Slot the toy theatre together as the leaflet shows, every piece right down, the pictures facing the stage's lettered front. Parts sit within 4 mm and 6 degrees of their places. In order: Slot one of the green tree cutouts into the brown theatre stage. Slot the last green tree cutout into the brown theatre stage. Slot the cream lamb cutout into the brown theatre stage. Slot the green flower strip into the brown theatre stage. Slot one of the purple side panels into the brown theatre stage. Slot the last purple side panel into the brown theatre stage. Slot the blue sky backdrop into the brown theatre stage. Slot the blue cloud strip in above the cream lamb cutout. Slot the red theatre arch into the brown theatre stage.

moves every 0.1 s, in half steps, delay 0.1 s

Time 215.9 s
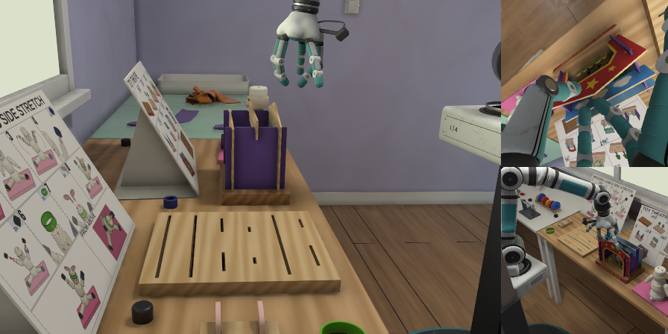C518 R530534534486599499401486492025t500480646i612464629m512516646r488517646l388464629e629432501

R552482504
R527492503
hold
hold
R500500500
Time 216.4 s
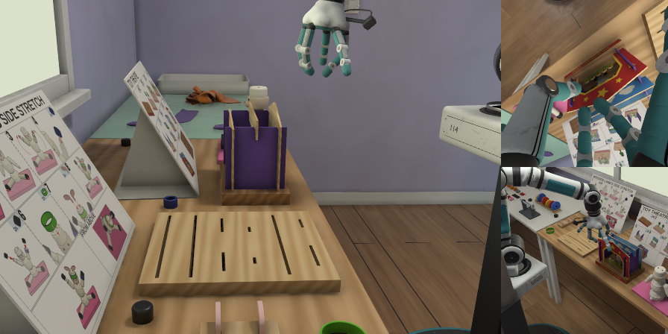C518 R539530534486599499401486492025t500480646i612464629m512516646r488517646l388464629e635431499

hold
hold
hold
hold
hold
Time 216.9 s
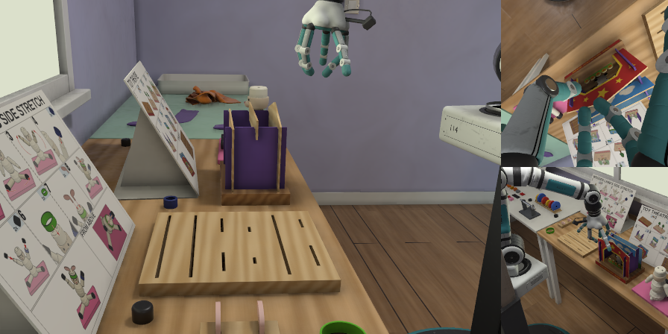C518 R539530534487599499401487492025t500480646i612464629m512516646r488517646l388464629e635431499

hold
hold
hold
hold
hold
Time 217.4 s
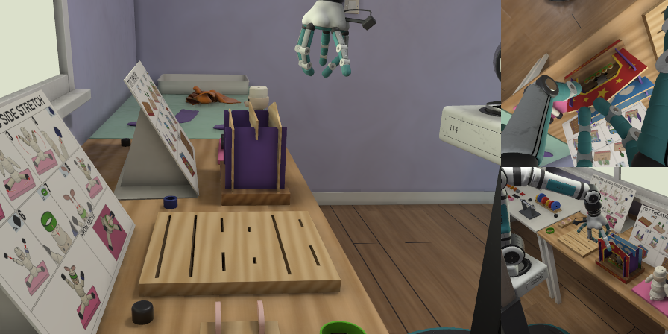C518 R539530534487599499401487492025t500480646i612464629m512516646r488517646l388464629e635431499

done
